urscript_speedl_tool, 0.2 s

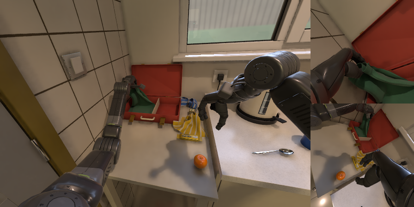R 172 284 348, 0 100 0, -45 0 89, 46, tips 15 17 124, 24 77 125, 6 78 125, -10 40 66, -21 39 60. L -165 322 810, 2 74 67, -2 67 -74, 1, tips 15 -41 123, 24 -57 125, 5 -56 125, -10 -43 56, -22 -42 51. Base. Head 42 25. Camera 1337, -4 50 87, 100 7 0

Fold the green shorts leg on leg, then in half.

speedl(in_tool([0.000, 0.000, 0.000, 0.00, 0.00, 0.00]), a=5) # right
rq_move(134) # right
set_thumb([0.000, 0.000, 0.000]) # right
set_index([0.000, 0.000, 0.000]) # right
set_middle([0.000, 0.000, 0.000]) # right
set_ring([0.000, 0.000, 0.000]) # right
set_little([0.000, 0.000, 0.000]) # right
speedl(in_tool([0.033, -0.030, 0.002, 0.12, 0.12, 0.13]), a=5) # left
rq_move(255) # left
set_thumb([0.000, 0.000, 0.000]) # left
set_index([0.000, 0.000, 0.000]) # left
set_middle([0.000, 0.000, 0.000]) # left
set_ring([0.000, 0.000, 0.000]) # left
set_little([0.000, 0.000, 0.000]) # left
set_base([0.000, 0.000, 0.00])
set_head([0.00, 0.00])
